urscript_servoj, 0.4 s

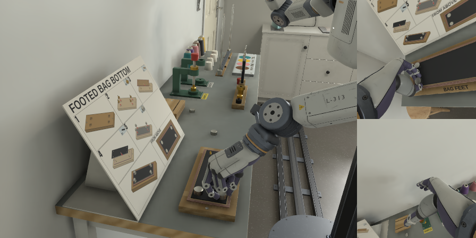R joints 39 64 3 116 -113 83 -91, 543 -361 459, 49 66 -57, 75 -65 -11, 96, tips 15 -12 123, 21 106 124, 4 106 125, -13 107 122, -28 104 102. L joints 67 79 -99 105 38 -37 64, 502 430 42, 0 1 -100, -99 -13 0, 15, tips 16 -32 124, 24 -61 125, 6 -62 126, -10 -40 58, -21 -39 53. Torso joints 781. Base. Camera 576 1036 515, 5 -90 -43, -100 -6 2
servoj([0.6807, 1.1170, 0.0603, 2.0324, -1.9676, 1.4573, -1.5842]) # right
rq_move(0) # right
set_thumb([0.015, -0.012, 0.123]) # right
set_index([0.021, 0.106, 0.124]) # right
set_middle([0.004, 0.106, 0.125]) # right
set_ring([-0.013, 0.107, 0.122]) # right
set_little([-0.028, 0.104, 0.102]) # right
servoj([1.1691, 1.3743, -1.7229, 1.8379, 0.6609, -0.6494, 1.1172]) # left
rq_move(216) # left
set_thumb([0.016, -0.032, 0.124]) # left
set_index([0.024, -0.061, 0.125]) # left
set_middle([0.006, -0.062, 0.126]) # left
set_ring([-0.010, -0.040, 0.058]) # left
set_little([-0.021, -0.039, 0.053]) # left
set_torso([0.781])
set_base([0.000, 0.000, 0.0000])

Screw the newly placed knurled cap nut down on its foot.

servoj([0.6833, 1.1169, 0.0571, 2.0310, -1.9684, 1.4577, -1.5841]) # right
servoj([1.2640, 1.3891, -1.8200, 1.7179, 1.2480, -0.3985, 0.2417]) # left
rq_move(255) # left
set_thumb([0.014, -0.038, 0.122]) # left
set_index([0.023, -0.059, 0.124]) # left
set_middle([0.006, -0.057, 0.124]) # left
set_ring([-0.010, -0.042, 0.057]) # left
set_little([-0.021, -0.040, 0.052]) # left
set_base([0.000, 0.000, 0.0001])
